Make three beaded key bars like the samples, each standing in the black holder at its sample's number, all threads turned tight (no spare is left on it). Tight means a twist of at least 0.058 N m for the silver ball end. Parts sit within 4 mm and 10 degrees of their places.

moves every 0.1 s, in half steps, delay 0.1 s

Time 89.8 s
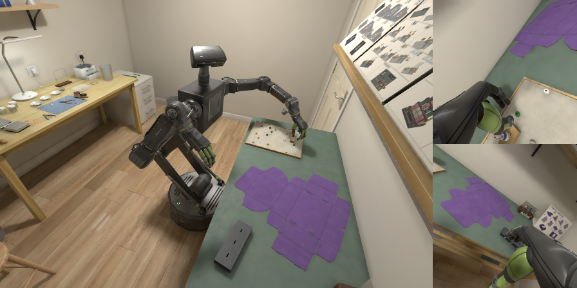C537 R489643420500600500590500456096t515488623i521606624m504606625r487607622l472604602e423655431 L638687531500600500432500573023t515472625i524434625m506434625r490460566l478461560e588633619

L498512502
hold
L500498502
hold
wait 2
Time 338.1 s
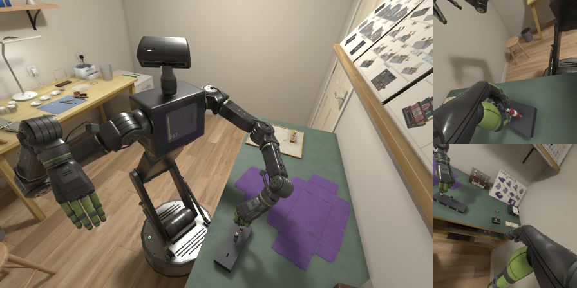C537 R420620339501600500573500432096t515488623i521606624m504606625r487607622l472604602e360632369 L535682372500600501590500543007t514464624i524441625m506443624r490457556l478459551e560627453

L500500502498402500500i500497500m500497500e543472563
L498498500498418502500
L498498502498426502500i500500499
L499496504498430500500t500501500i500501500m500498500r500501502l500501501e512480519
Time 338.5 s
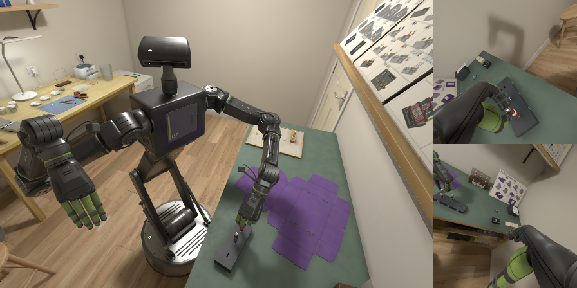C537 R420620339501600500573500432096t515488623i521606624m504606625r487607622l472604602e360632369 L535683371500600501546499589012t515466624i524438624m506441624r490457556l478459551e567621464

L501496504498428500500t500502500i500500501r500502503e506496511
L500496502498428500500i500499501m500498501r500503503l501502505
L500496500498424500500t500502501m500498501r500503503
L500496500498416502500i499499500r500500506
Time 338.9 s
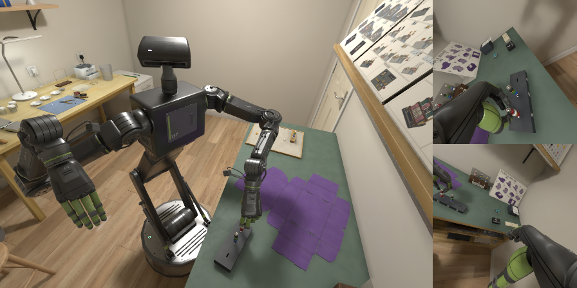C537 R420620339500600500573500432096t515488623i521606624m504606625r487607622l472604602e360632369 L535682372500600501488499599016t515469624i524438625m506438625r490461560l479461555e567621465

L500496500498408502500l500500502
L502498500498396500500t500501500r500499503l500500502e465522443
L502498502498392498500r500500502
L502498502500390500500l500500502
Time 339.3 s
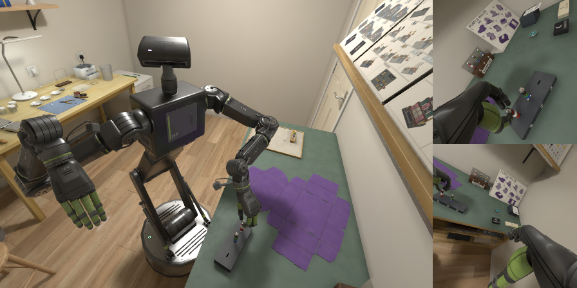C537 R420620339500600500573500432096t515488623i521606624m504606625r487607622l472604602e360632369 L535682371500600499423500564017t515470624i523437625m506437625r490460565l478461558e561626455

L499498504500388500500m501499500e434522420
L499498504502388500500r500500501l501500502
L499500504502388500500e427492422
L499502506502388500500e428472427
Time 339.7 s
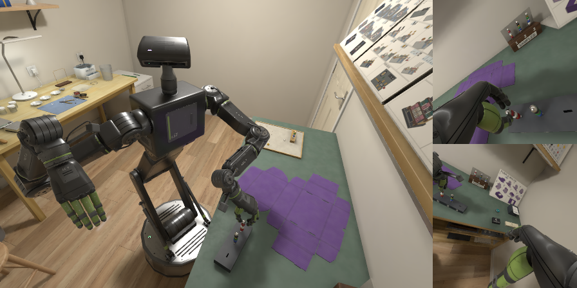C537 R420620339500600500573500432096t515488623i521606624m504606625r487607622l472604602e360632369 L535683372499600499401499487018t515470624i523437625m507437625r490460566l479461560e547629439

L499496504500390498500e425472432
L499496504500392500500e424470438
L499496504500404500500e429468449
L499496504500444500500
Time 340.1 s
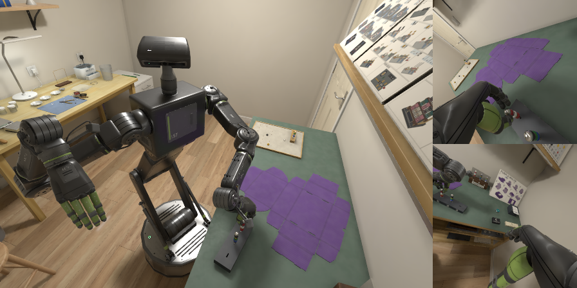C537 R420620339500600500573500432096t515488623i521606624m504606625r487607622l472604602e360632369 L535682372501600500434500425018t515470624i523437625m507436625r490460566l479461560e532623427

L499498504500482500500
hold
L501498504
hold
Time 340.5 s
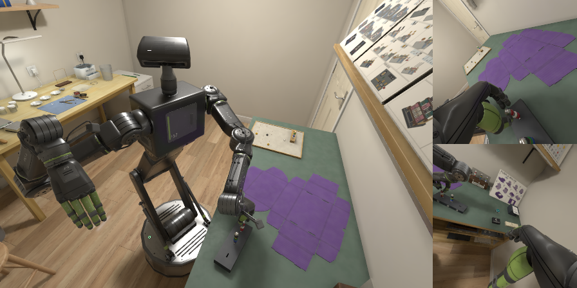C537 R420620339500600500573500432096t515488623i521606624m504606625r487607622l472604602e360632369 L535682372500600500437500423018t515470624i523437625m507436625r490460566l479461560e530622426

hold
Lt500497500i500502500m500502500
Lt500495500i500504500m500505500
Li500504500
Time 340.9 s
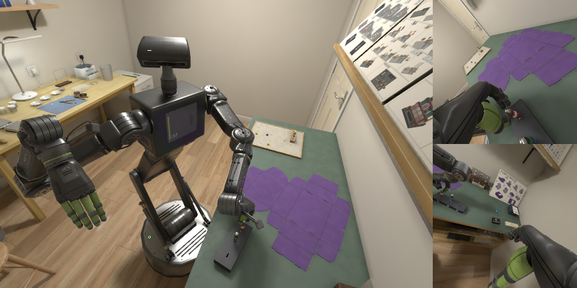C537 R420620339501600500573500432096t515488623i521606624m504606625r487607622l472604602e360632369 L535682372500600500437500423012t515467624i523440625m507440625r490460566l479461560e530622426

Lt501494498i500503499m499502499r500500499
Lt502484495i499507498m499506497r500500497l500500498
Lt502478491i498509496m499510495l500500497
L499498504500502500500t502479491i498510496m500510495r500500497
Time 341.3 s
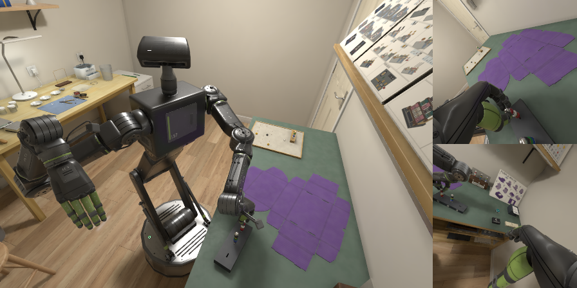C537 R420620339501600500573500432096t515488623i521606624m504606625r487607622l472604602e360632369 L535682372500600500436500423006t515463623i523442625m506442624r490460564l479461558e530622426

L501498504500532500500t502481492m500508496r500500497l501500497
L502498502500576500500t501482493r500500497e552480526
L501498504500602500500t501483494r500500497l501499498
L501498506500608500500t501484494m500508497r500500497l500500498e571498551
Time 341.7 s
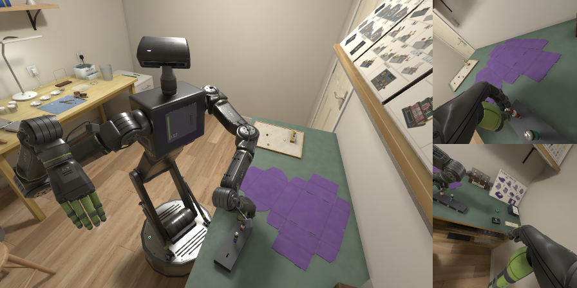C537 R420620339501600500573500432096t515488623i521606624m504606625r487607622l472604602e360632369 L535682372501600500405501469005t515462623i523442625m506442624r490460560l479460554e540619431

L499498504500610500500t501485494i499508497m500507497l500500498
L500498502500610500500t501487495m499506498r500499497l500500498
L500498500500610500500t500488496i499507498m499506498l500499498e565488566
L500498500500608500500i498506498
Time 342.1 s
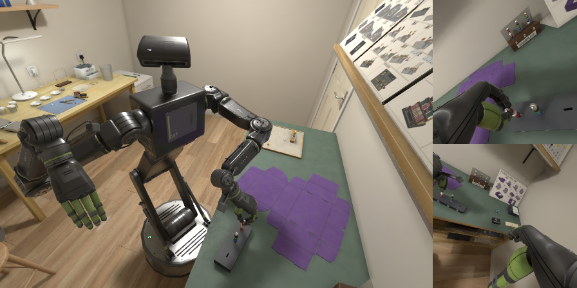C537 R420620339501600500573500432096t515488623i521606624m504606625r487607622l472604602e360632369 L535682372500600500412500548005t515463624i524443624m506442624r491459557l479460552e555618444

L500498500500610500500t500489496i498505499m500505498r499499499l500499499
L500498502500608500500t500489496i499504499m500504498l500499499e548480570
L500498502500604502500t500490497i499504499r499498499
L500500502502596502500t500492497m501503498l500499500
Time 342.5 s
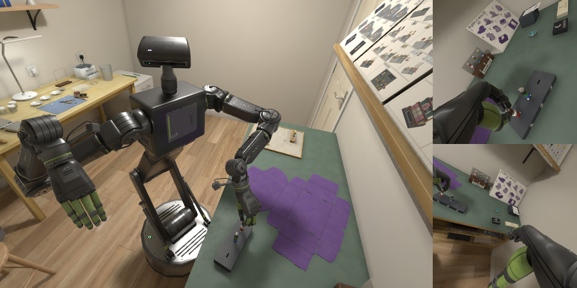C537 R420620339501600500573500432096t515488623i521606624m504606625r487607622l472604602e360632369 L535682372500600500463500593005t515463624i524443625m505442624r490458556l478459551e565614459

L500500502502586502500t500493498i499503499m501503499e513476523
L500500502500572502500
L502500500500562502500
L502500500500558500500
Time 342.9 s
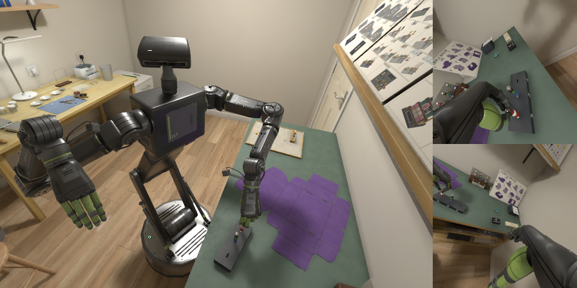C537 R420620339501600500573500432096t515488623i521606624m504606625r487607622l472604602e360632369 L534682372500600501518499598006t515463624i523443625m506442625r490457556l478458551e567610463

L502500502500560500500
L500500502500564500500t499493498m500503499e495556497
L502500502500566500500t499494498m500502499e488576491
L502500502500568500500i500502499e477576476
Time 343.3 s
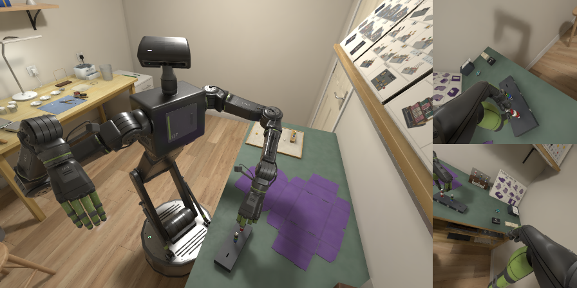C537 R420620339501600500573500432096t515488623i521606624m504606625r487607622l472604602e360632369 L535682372500600500564500577006t514464624i523443625m506441625r490457556l478458551e566620462

L502500502502582500500
L499502504502598500500t500494498
L497500503500606500500t500492498i499503499m500503499
L497500503500600500500t500490497i499504499m500504499
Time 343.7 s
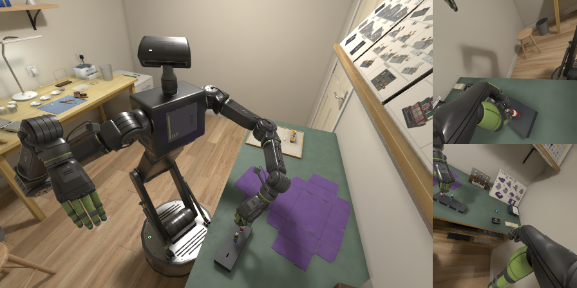C537 R420620339500600500573500432096t515488623i521606624m504606625r487607622l472604602e360632369 L535682372500600500596500526006t514464624i524443625m506441624r490457556l478458551e557627449

L499498504502566500500m500504498
L499498504502528498500
Lt501492497
Lt501493498i499503499m500503499
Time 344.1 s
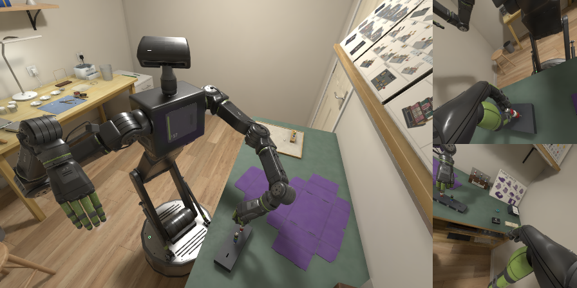C537 R420620339500600500573500432096t515488623i521606624m504606625r487607622l472604602e360632369 L535682372500600500600500496006t514463624i524443625m507441624r490457556l478458551e549625440

L501500504500494500500t500494498i499502499
L500500502500460500500t500498500i500501500m500501500
L500500502500422498500t500501500i500499500m500499500e561512575
L503500503498400498500t500503500i500497500m500497500
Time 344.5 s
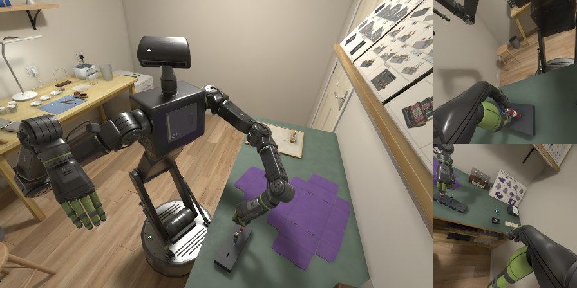C537 R420620339501600500573500432096t515488623i521606624m504606625r487607622l472604602e360632369 L535682372501600501594499533009t513465624i524442625m507440625r490457556l478458551e556627448

L501500504498394500500t501503500i500496500m500496500e560492589
L500498502498402502500e546472570
L498496502496416501500t500502500m500499500
L498496502496426501500t500502500i500499500m500501500r500501502l500501502
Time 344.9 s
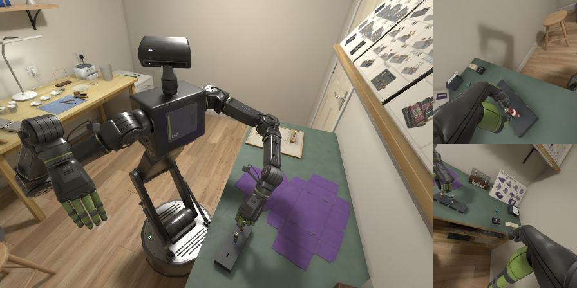C537 R420620339500600500573500432096t515488623i521606624m504606625r487607622l472604602e360632369 L535683372501600501559499581014t514467624i524439625m507437625r490457556l478458551e566623463

L498496502498430502500i500499500m500501500r500501504l501502503e513454513
L500496502500432502500t501501500i500499500m500500501r501503505l501502505
L500496502500432502500i500499500r500501506
L500498502498428500500m500499500
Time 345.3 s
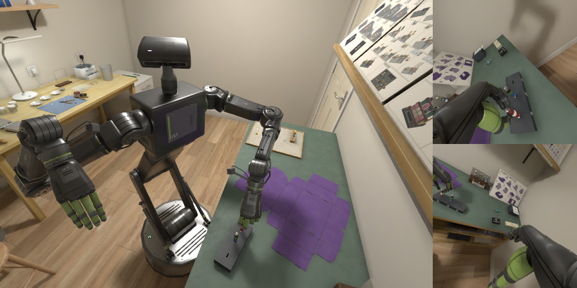C537 R420620339501600500573500432096t515488623i521606624m504606625r487607622l472604602e360632369 L535683372500600501512499599016t515469624i524438625m507437626r490460562l479460556e568616464

L502496500498422500500t500501500r500499503l500500502
L502496500498414500500r500500502
L502496502498404500500r500500502l500500502e472520451
L500496502498394500500
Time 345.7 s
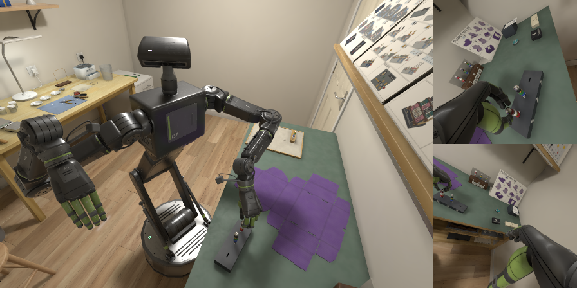C537 R420620339500600500573500432096t515488623i521606624m504606625r487607622l472604602e360632369 L535682372500600500444500583018t515470624i524437625m507437625r490459565l478461558e564619459

L500498502500390500500e447520423
L502500502500388500500l501500501
L502498502500388500500
L499500506502388500500e426516426
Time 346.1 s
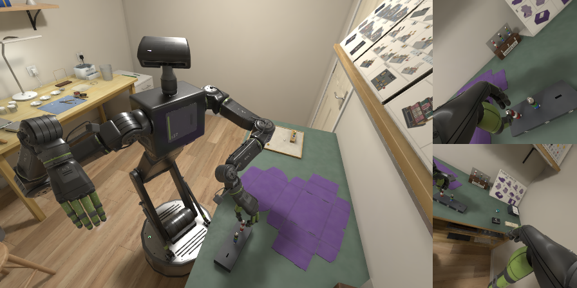C537 R420620339500600500573500432096t515488623i521606624m504606625r487607622l472604602e360632369 L535682371500600499401500516018t515470624i524437625m507437625r490459566l479461559e553625444

L499500506502388500500e423502430
L499498504502390500500
L497500505502390500500e420494443
L496500507502394500500e424472446
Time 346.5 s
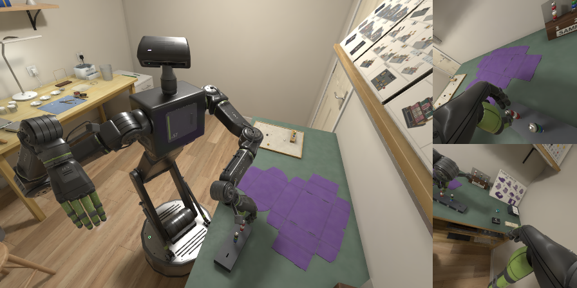C537 R420620339500600500573500432096t515488623i521606624m504606625r487607622l472604602e360632369 L535683372500600500415500448018t515470624i524437625m507437625r490459566l479461559e537625431

L499494504498426498500e445472461
L500496502498470500500
hold
L503498505
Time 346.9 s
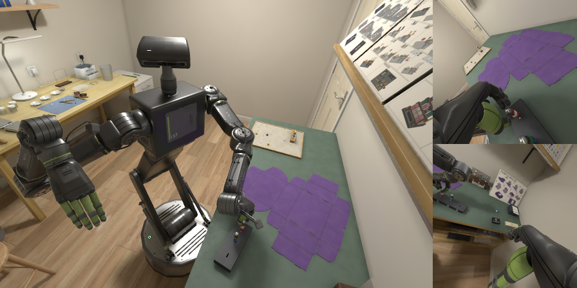C537 R420620339500600500573500432096t515488623i521606624m504606625r487607622l472604602e360632369 L535682372500600500436500423018t515470624i524437625m507437625r490459566l479461559e531622426

L501498504500500500500t500497500i500502500m500503500
Lt500496500i500503500m500505500
Lt500496500i500503500
Lt500498500i499500500m500501500
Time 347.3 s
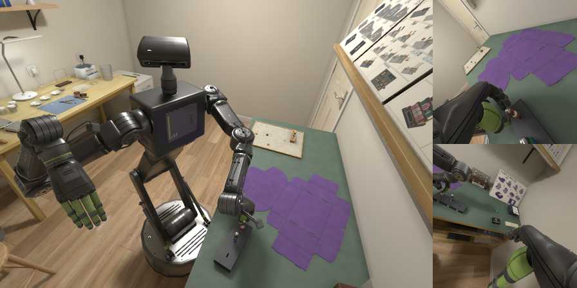C537 R420620339501600500573500432096t515488623i521606624m504606625r487607622l472604602e360632369 L535682372500600500437500423011t515466624i524440625m507441625r490459566l479461559e531622426

Lt501488496i499505498m499505497r500500498l500500499
Lt502480492i499509497m499509495r500500497l500500497
L501498504500504500500t502485495i499507498m499507497
L503498505500536500500t502484494i498508497m500507497r500500497l501500497
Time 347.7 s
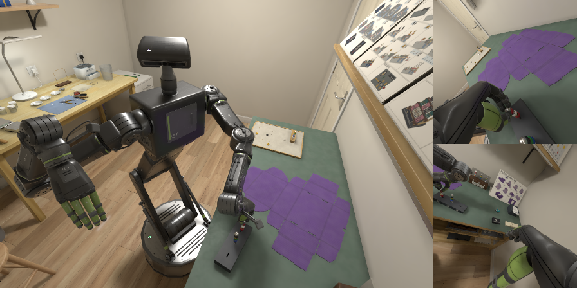C537 R420620339501600500573500432096t515488623i521606624m504606625r487607622l472604602e360632369 L535682372500600500433500425005t516462623i524441624m506443624r490459563l479460557e531622426

L503498505500578500500i498509497r500500497
L503500505500602500500t501483493i498510496m500507497l501499498
L503500505500610500500t501481492i498511496m500508496r500500497l500500498e571484549
L502498502500610500500t501479491m500509496l500500498
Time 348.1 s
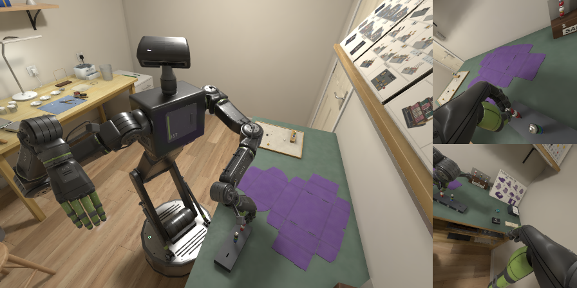C537 R420620339501600500573500432096t515488623i521606624m504606625r487607622l472604602e360632369 L535682372500600500400500491004t516462623i523442624m506444624r490460560l479460554e545619435

L502498502500610500500t501480492m500508497r500499497l500500498
L500498500500608500500t501482493i499510497l500499498
L500500500500610500500t501484494i499509497m499507497r500499498e557476566
L500500500500610500500t500486494i499507497m499505497r500499498l500499499
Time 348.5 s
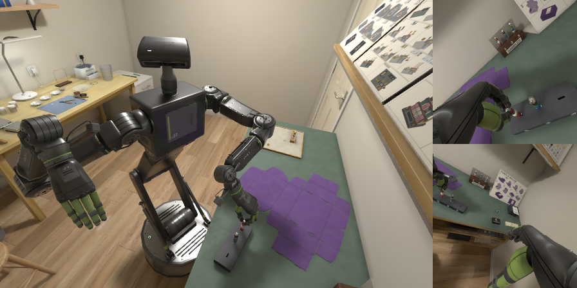C537 R420620339501600500573500432096t515488623i521606624m504606625r487607622l472604602e360632369 L535682372500600500425500566004t515462623i524442625m506444624r490459557l478459552e558614448

L500500502500608500500t500488496i498506498m500504498l500499499e545476565
L500500502500602500500t500490496i499505498r499499499
L499500504502594502500t500489496i499506498
L500500502502584502500e511476523
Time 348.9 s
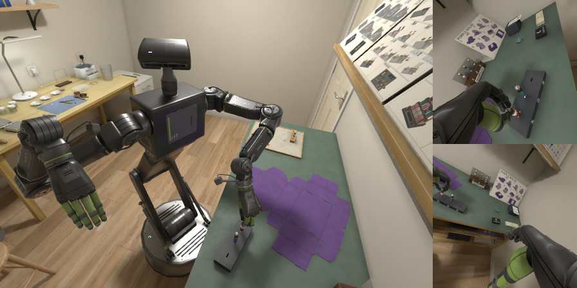C537 R420620339501600500573500432096t515488623i521606624m504606625r487607622l472604602e360632368 L535682372500600501488499599005t515463623i524442624m506443624r490458556l478458551e566609461

L500500500500570502500t501487496i498507498r500499500
L502500500500562502500
L502502502500558500500
L500500502500558500500e502540502
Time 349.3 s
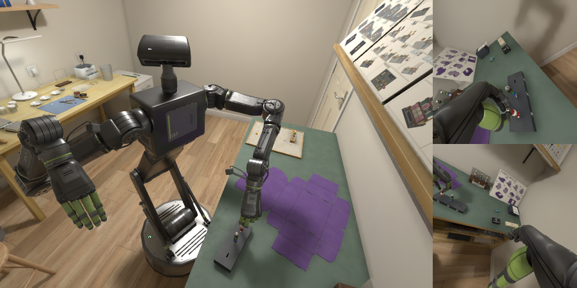C537 R420620339500600500573500432096t515488623i521606624m504606625r487607622l472604602e360632370 L535682372501600500533500594005t515462623i523442625m507443624r490457556l478458551e567606462

L500500502500560500500t500490496i499506497e499576504
L502502502502564502500t500491497i499506498m499504498e491590496
L502500502502566502500t500492497e480580481
L499502504502582500500t501490496e464568457
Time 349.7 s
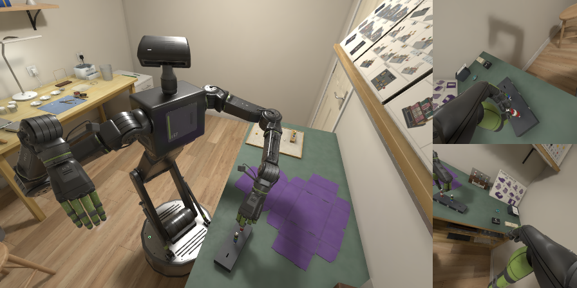C537 R420620339500600500573500432096t515488623i521606624m504606625r487607622l472604602e360632369 L535682372500600500568500573005t515463623i524442625m506443624r490457556l478458551e565622461

L499502504502596500500
L499502504502604500500t501488496i498507497m500504498
L499500504502604500500t501486495i498509497m500506498
L499500506502572500500t501485495
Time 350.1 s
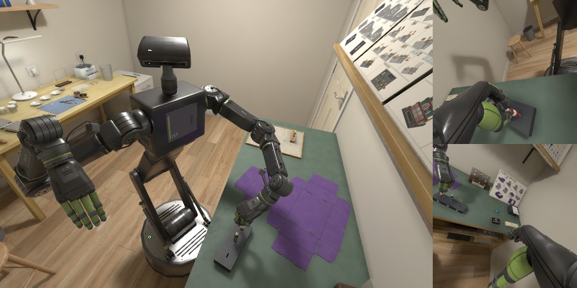C537 R420620339501600500573500432096t515488623i521606624m504606625r487607622l472604602e360632369 L535682372499600500600501503004t515462623i523442625m506444624r490457556l478458551e553626444

L499500506502532500500i499509497
hold
Lt501488496i499507497m500505498
Lt501490496m500504498
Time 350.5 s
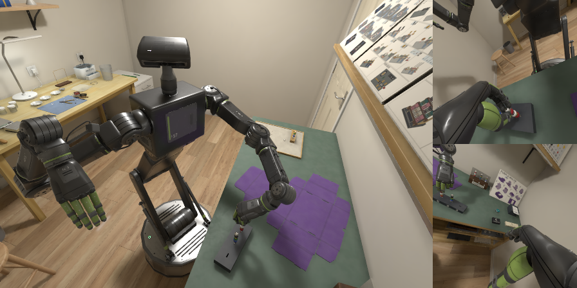C537 R420620339500600500573500432096t515488623i521606624m504606625r487607622l472604602e360632369 L535682372499600500600501496004t514462623i524443624m506443624r490457556l478458551e549626440

Lt501491497i498505498m501503498
L500500502500482498500t501494498i499503499m500502499
L502502502500440498500t500499500i500501500m500501500
L501502504500406498500t500501500i501499500m499499500e569510587
